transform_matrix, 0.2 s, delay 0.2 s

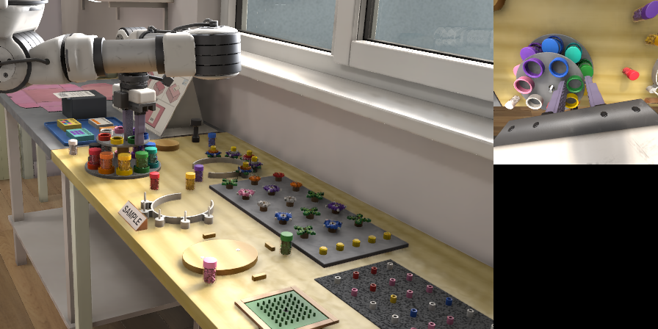R 495 233 87, 0 0 -100, 41 -91 0, 35. Base. Camera 256 -1178 488, 33 89 -31, 94 -33 5
matrix: 0.912 0.411 -0.002 0.495 0.411 -0.912 -0.001 0.233 -0.003 0.000 -1.000 0.087; gripper: 0.035
base: 0.000 0.000 0.000

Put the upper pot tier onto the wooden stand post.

matrix: 0.905 0.426 -0.001 0.495 0.426 -0.905 -0.001 0.233 -0.001 0.001 -1.000 0.092; gripper: 0.040
